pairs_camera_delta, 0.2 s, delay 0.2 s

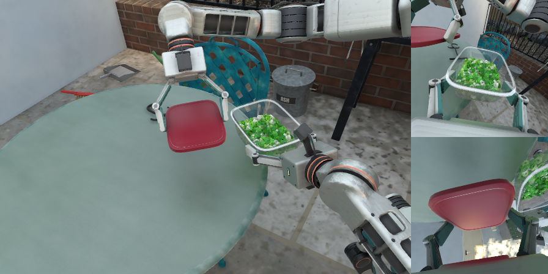R -26 -27 782, 17 98 -5, 99 -17 4, 138. L 167 13 803, -31 -29 91, 93 -29 22, 121. Camera 1360, -9 -76 -65

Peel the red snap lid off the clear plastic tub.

R: position x=-71 y=+72 z=+44 rotation rx=+2.7 ry=+6.0 rz=+6.4 grip=-37 | L: position x=+0 y=+0 z=+0 rotation rx=+0.2 ry=+0.0 rz=+0.1 grip=-20
